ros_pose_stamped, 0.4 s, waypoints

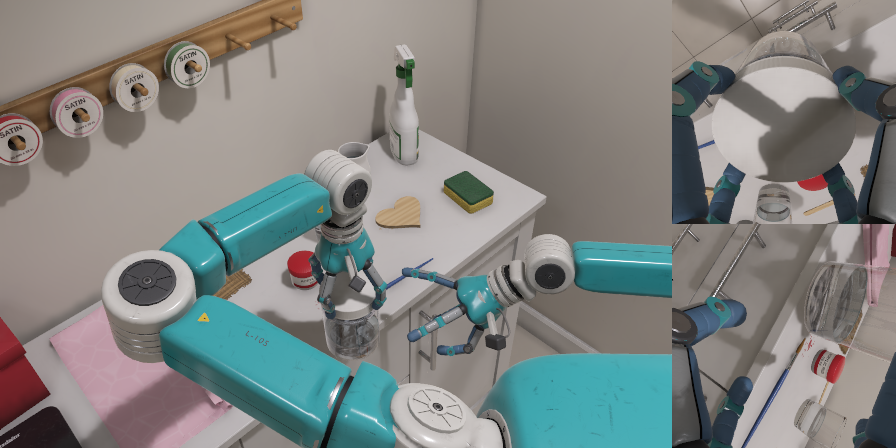R 394 252 79, -5 79 -61, 68 48 55, 120, tips 0 -41 122, 93 0 111, 0 93 111, -43 0 123. L 394 378 164, 0 0 -100, -87 49 0, 83, tips 0 49 123, 49 0 123, 0 -48 123, -48 0 123. Camera -257 293 895, 73 11 -67, 7 -99 -8
right_pose: {position: {x: 0.3945, y: 0.2519, z: 0.0792}, orientation: {x: -0.321, y: -0.839, z: -0.399, w: 0.182}}
right_gripper: {position: 0.1199}
right_thumb: {thumb_x: 0.0000, thumb_y: -0.0406, thumb_z: 0.1221}
right_index: {index_x: 0.0927, index_y: 0.0000, index_z: 0.1111}
right_middle: {middle_x: 0.0000, middle_y: 0.0927, middle_z: 0.1111}
right_ring: {ring_x: -0.0433, ring_y: 0.0000, ring_z: 0.1230}
left_pose: {position: {x: 0.3940, y: 0.3784, z: 0.1637}, orientation: {x: -0.505, y: 0.863, z: -0.002, w: 0.001}}
left_gripper: {position: 0.0832}
left_thumb: {thumb_x: 0.0000, thumb_y: 0.0485, thumb_z: 0.1233}
left_index: {index_x: 0.0486, index_y: 0.0000, index_z: 0.1231}
left_middle: {middle_x: 0.0000, middle_y: -0.0480, middle_z: 0.1230}
left_ring: {ring_x: -0.0480, ring_y: 0.0000, ring_z: 0.1230}

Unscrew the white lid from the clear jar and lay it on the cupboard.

right_pose: {position: {x: 0.3940, y: 0.2590, z: 0.0784}, orientation: {x: -0.321, y: -0.839, z: -0.399, w: 0.183}}
right_gripper: {position: 0.1198}
right_thumb: {thumb_x: 0.0000, thumb_y: -0.0408, thumb_z: 0.1221}
right_index: {index_x: 0.0924, index_y: 0.0000, index_z: 0.1109}
right_middle: {middle_x: 0.0000, middle_y: 0.0924, middle_z: 0.1109}
right_ring: {ring_x: -0.0436, ring_y: 0.0000, ring_z: 0.1232}
left_pose: {position: {x: 0.3875, y: 0.3171, z: 0.1649}, orientation: {x: -0.411, y: 0.912, z: 0.000, w: -0.003}}
left_gripper: {position: 0.0683}
left_thumb: {thumb_x: 0.0000, thumb_y: 0.0143, thumb_z: 0.1139}
left_index: {index_x: -0.0054, index_y: -0.0020, index_z: 0.0991}
left_middle: {middle_x: 0.0000, middle_y: 0.0052, middle_z: 0.0994}
left_ring: {ring_x: 0.0050, ring_y: -0.0020, ring_z: 0.0990}
